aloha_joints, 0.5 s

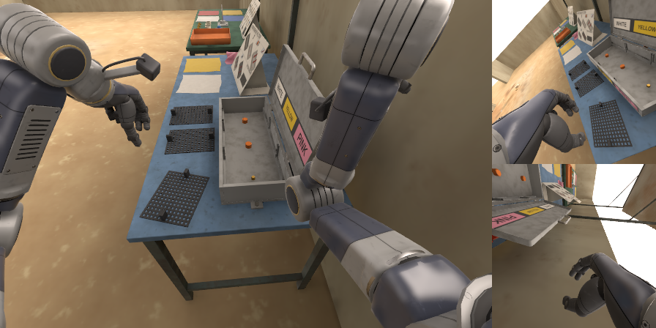R joints -6 72 -2 112 -49 -115 -63, 461 -329 444, 13 -82 -56, 99 6 13, 40, tips 15 20 124, 24 74 125, 7 74 125, -10 40 66, -22 39 60. L joints 30 81 -44 96 50 -112 40, 531 167 323, 0 0 -100, -100 0 0, 40, tips 15 -19 125, 24 -74 126, 6 -74 125, -10 -40 66, -21 -39 60. Torso joints 552. Base. Head -8 45. Camera 114 -11 615, 70 -10 -71, -14 -99 0
[0.524, 1.421, -0.769, 1.675, 0.872, -1.946, 0.697, 0.42, 0.015, -0.019, 0.125, 0.024, -0.074, 0.126, 0.006, -0.074, 0.125, -0.010, -0.040, 0.066, -0.021, -0.039, 0.060, -0.106, 1.251, -0.037, 1.953, -0.854, -2.007, -1.101, 0.41, 0.015, 0.020, 0.124, 0.024, 0.074, 0.125, 0.007, 0.074, 0.125, -0.010, 0.040, 0.066, -0.022, 0.039, 0.060, 0.552, 0.000, 0.000, 0.000, -0.139, 0.787]

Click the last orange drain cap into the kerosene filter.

[0.520, 1.423, -0.772, 1.669, 0.870, -1.944, 0.697, 0.42, 0.015, -0.018, 0.125, 0.024, -0.074, 0.126, 0.006, -0.074, 0.125, -0.010, -0.041, 0.066, -0.021, -0.039, 0.060, 0.170, 0.910, -0.403, 1.897, -0.248, -1.998, -1.656, 0.42, 0.015, 0.020, 0.124, 0.024, 0.075, 0.125, 0.006, 0.074, 0.125, -0.010, 0.041, 0.066, -0.021, 0.039, 0.059, 0.552, 0.000, 0.000, 0.000, -0.137, 0.786]
